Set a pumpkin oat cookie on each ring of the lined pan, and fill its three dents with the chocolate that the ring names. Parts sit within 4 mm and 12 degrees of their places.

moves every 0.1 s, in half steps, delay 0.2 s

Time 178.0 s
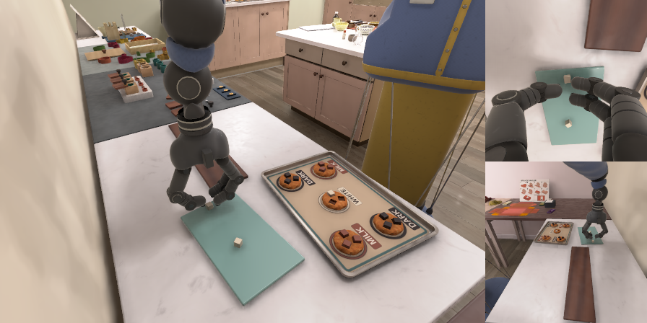C535 R478598356500600500589500546013t500482659i515517661m485516660e484477460

R504510502500496500500
R506518502500494500500
R504518502
R502512501
R502506501
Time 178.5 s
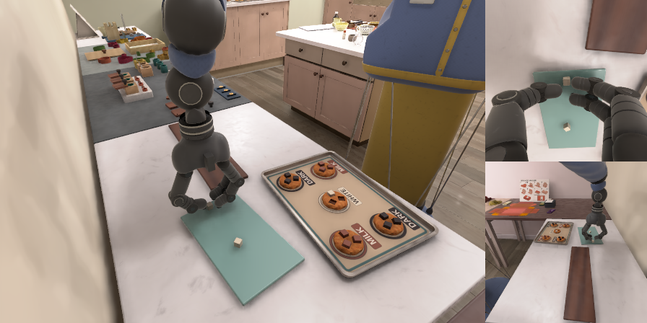C535 R478602357500600500588500548013t500482659i515517661m485516660e484479460

R502504501
hold
hold
Rt500503499i500498499m500499500
Rt500506499i500494499m500495500
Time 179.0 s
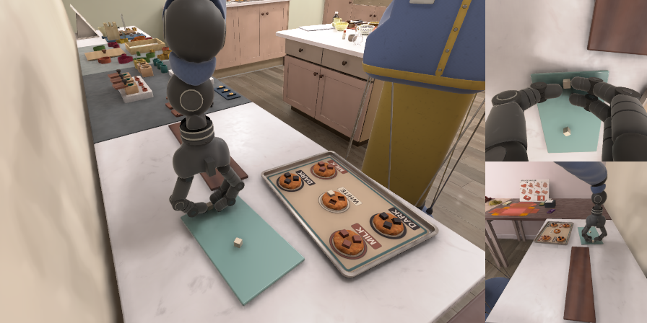C535 R478603357500600500588500548013t500482659i515517661m485516660e484480459

Rt500505500
Rt500504500i500495500m500495500
Rt500499500i500500499m500495500
Ri500500499m500495500
Rt500501499i500498499m500500499
Rt500504498i500496499m500500499
